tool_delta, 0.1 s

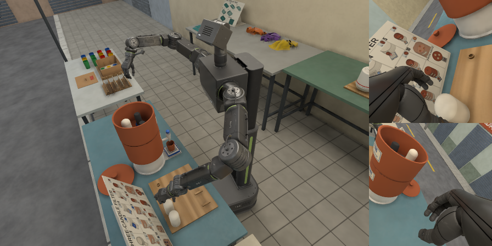R -420 672 1257, 0 100 0, -49 0 -87, 22, tips 13 22 105, 20 57 105, 5 56 105, -8 34 56, -18 33 50. L -202 1007 565, 0 100 0, 98 0 -21, 64, tips 13 -1 105, 20 -78 105, 6 -78 105, -9 -34 55, -18 -33 50. Base. Camera 1858, -7 66 75, 99 11 0

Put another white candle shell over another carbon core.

R500500500500500500501t500499499i500500500r500500500l500500499 L500500504500500500500t500500500i500500500m500500500r500500499l501500500 B500500500
